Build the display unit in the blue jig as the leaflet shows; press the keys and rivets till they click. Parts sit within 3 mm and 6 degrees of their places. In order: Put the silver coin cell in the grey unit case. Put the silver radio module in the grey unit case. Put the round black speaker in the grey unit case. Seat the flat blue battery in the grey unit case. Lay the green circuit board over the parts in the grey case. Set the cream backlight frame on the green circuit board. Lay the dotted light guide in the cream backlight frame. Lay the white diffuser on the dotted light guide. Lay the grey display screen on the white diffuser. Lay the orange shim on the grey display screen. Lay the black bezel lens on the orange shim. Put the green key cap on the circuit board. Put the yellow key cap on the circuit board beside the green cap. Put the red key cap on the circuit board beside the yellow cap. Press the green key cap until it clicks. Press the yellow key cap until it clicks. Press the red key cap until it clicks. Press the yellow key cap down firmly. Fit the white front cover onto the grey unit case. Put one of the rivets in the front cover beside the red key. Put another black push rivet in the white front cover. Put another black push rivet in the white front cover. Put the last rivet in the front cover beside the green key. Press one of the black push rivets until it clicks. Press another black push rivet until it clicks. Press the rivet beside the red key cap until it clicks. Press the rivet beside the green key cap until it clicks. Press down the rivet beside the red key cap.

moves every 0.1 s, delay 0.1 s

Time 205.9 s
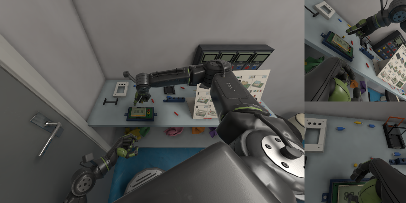C549 R474623353458589481538537585030t515524624i524569626m506569626r490541566l479539560e561557333 L483618286597519516520476405010t517471606i518435608m506457574r490460566l479461560e432623181 E475549

R521497525504496496500t500505500i500494500m500494500e512493498
R526497532505494495500t500505500i500496500m500495500e515491497
R528496536505493494500t500504500i500497500e514493497 Le503501500
R529496537505493494500t501503499i500497499m500497499l500500499e513494497
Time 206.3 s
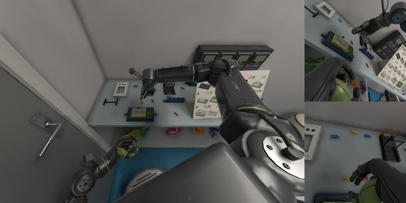C550 R485623367466593483533528590017t515531624i524562626m506562626r490541566l479539560e566554332 L483619286597519516520476405010t517471606i518435608m506457574r490460566l479461560e432623181 E475549

R529496537506493494500t500502500i500499500m500499500l500499500
R529495537506493494500
R529496537506493494500
R530496537506493494500l501500500
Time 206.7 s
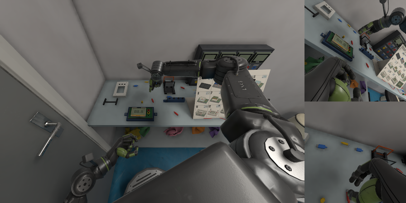C550 R497621382475596487526520595014t515532624i524561626m506561626r490541566l478539560e570553331 L483618286597519516520476405010t517471606i518435608m506457574r490460566l479461560e432623181 E475549

R529497537506493494500e505497498
R529496537506494494500e502497499
R529496537506494494500e501499499
R529497536506493494500e499501500
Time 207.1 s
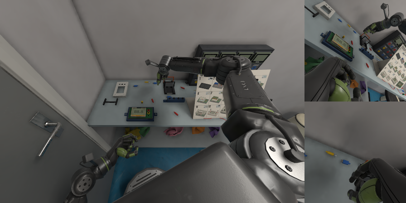C550 R512620402486599494516509598014t515532624i524561626m506561626r490541566l479539560e571552330 L483618286597519516520476405010t517471606i518435608m506457574r490460566l479461560e432623181 E475549

R529496536506493494500
R529495536506493494500
R527496535506493494500
R525497533505494494500
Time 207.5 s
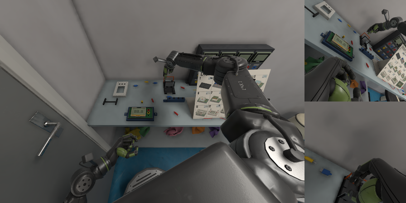C550 R525619419495600501505500600014t515532624i524561626m506561626r490541566l479539560e568554331 L483617286597519516520476405010t517471606i518435608m506457574r490460566l479461560e432623181 E475549

R521497526504495495500
R514497517504497497500
R507497508
R502498502501499499500
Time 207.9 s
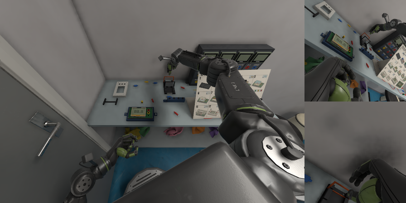C550 R532618427500600505500495600014t515532624i524561626m506560626r490541566l479539560e564556332 L483618286597519516520476405010t517471606i518435608m506457574r490460566l479461560e432623181 E475549

R500498499m500501500
hold
R499500499m500502500
R498507500
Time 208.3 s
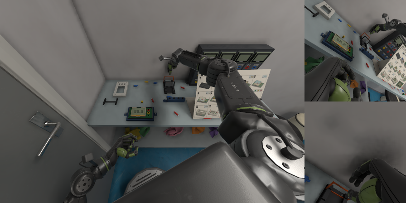C550 R532618428500600505499495600013t515532624i524561626m506560625r490541566l479539560e564556332 L483618286597519516520476405010t517471606i518435608m506457574r490460566l479461560e432623181 E475549

R497515501m500503500
R497519502500501501500
R498519502m501505500
R499517502
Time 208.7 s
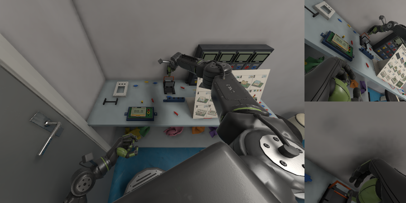C549 R531625429500600507500493600012t515532624i524561626m506557624r490541566l479539560e560561333 L483617287597519516520476405010t517471606i518435608m506457574r490460566l479461560e432623182 E475549

R500514502t500505500i500494500m501499502
R500509501m500499502
Rt500505500i500493500m500498502
Rt500505500i500493499m500495500
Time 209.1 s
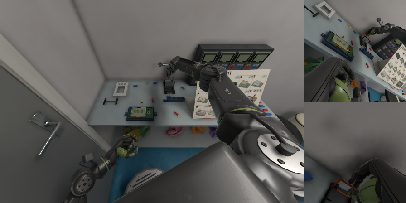C550 R531630429500600506500494600003t515537625i524556626m506554625r490541566l479539560e559563332 L483618286597519516520476405010t517471606i518435608m506457574r490460566l479461560e432623181 E475549

Rt500505500m500496500
Rt500502499i499498499m500499499
R499498498t501506497i499498499m499498498r500500498l500501498
R499495499r500500497l500500497
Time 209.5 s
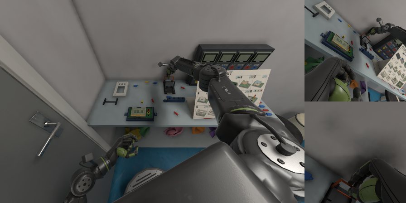C550 R531630429500600506500494600000t515538625i524552625m507553625r490541566l479539560e558563332 L483618286597519516520476405010t517471606i518435608m506457574r490460566l479461560e432623181 E475549

R499491499t501507498i499497499m500497499e500493501
R500487498t501506499r500500497l500500497
R500483498r500500497
R500479498l501501498
